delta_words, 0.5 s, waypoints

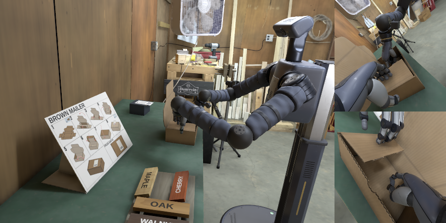R 160 563 1379, 9 100 1, -97 9 -22, 0, tips 32 78 94, 29 110 121, 5 40 64, -10 38 59, -22 38 55. L 108 486 1219, 4 97 22, -15 22 -96, 52, tips 15 -14 124, 21 -81 125, 4 -79 125, -13 -83 122, -28 -85 109. Base. Camera 579, 2 31 95, 100 -6 0

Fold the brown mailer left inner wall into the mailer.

R right 4 down 18 tipaway 2 tipright 4t501500501i501493503m500500500r500500500l500500500 L left 1 down 8 away 14 tipaway 4 tipright 1 open 5t500502500i500499500m500497501r500500500l500500500 B500500500
